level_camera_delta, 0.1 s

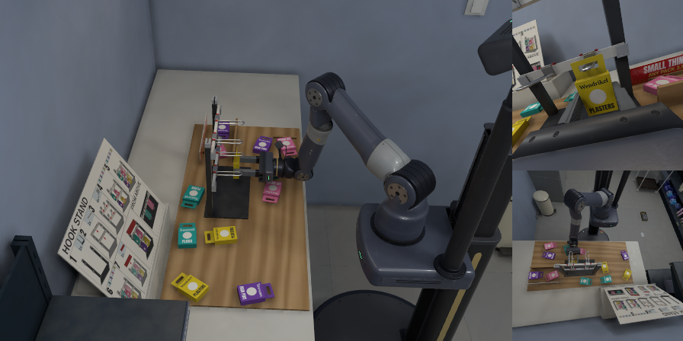R -27 1191 1419, -100 -1 2, 2 0 100, 55. Base. Camera 1277, 2 65 76, 100 -3 0

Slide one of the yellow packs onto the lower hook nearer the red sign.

R471501501500500500498 B500500500
